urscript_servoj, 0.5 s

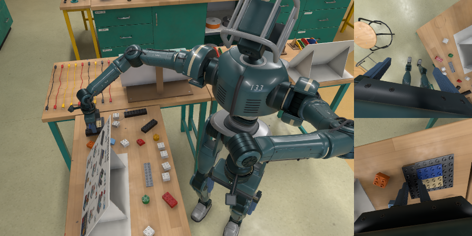R joints 55 82 -82 65 -82 64 24, 352 -639 38, 0 1 -100, -69 -73 -1, 25. L joints 116 27 -101 73 -68 98 -135, 530 160 371, 0 0 -100, 0 -100 0, 110. Torso joints 490. Base. Camera 935 243 1044, -61 -39 -69, -55 84 1
servoj([0.9653, 1.4367, -1.4287, 1.1355, -1.4235, 1.1237, 0.4125]) # right
rq_move(198) # right
servoj([2.0328, 0.4781, -1.7654, 1.2693, -1.1880, 1.7154, -2.3621]) # left
rq_move(0) # left
set_torso([0.490])
set_base([0.000, 0.000, 0.0000])

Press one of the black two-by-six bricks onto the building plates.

rq_move(162) # right
servoj([2.0323, 0.4783, -1.7657, 1.2702, -1.1883, 1.7146, -2.3617]) # left
set_base([0.000, 0.000, -0.0001])
